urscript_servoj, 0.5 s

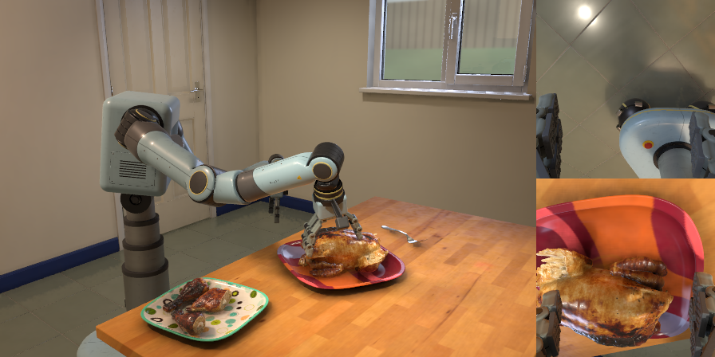R joints 65 47 48 46 -112 -122, 556 -595 854, 15 30 -94, -98 -10 -19, 104. L joints 27 0 93 0 -115 0, 492 241 633, -5 0 -100, 0 -100 0, 104. Torso joints 282. Camera 322 -1674 1303, 7 96 -25, 100 -8 -2
servoj([1.1318, 0.8153, 0.8301, 0.8033, -1.9542, -2.1206]) # right
rq_move(0) # right
servoj([0.4770, 0.0010, 1.6243, 0.0017, -2.0105, 0.0010]) # left
rq_move(0) # left
set_torso([0.282])

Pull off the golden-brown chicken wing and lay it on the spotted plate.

servoj([1.2017, 0.7641, 0.6813, 0.6904, -1.9633, -2.1668]) # right
rq_move(42) # right
servoj([0.4762, 0.0010, 1.6231, 0.0017, -2.0092, 0.0011]) # left
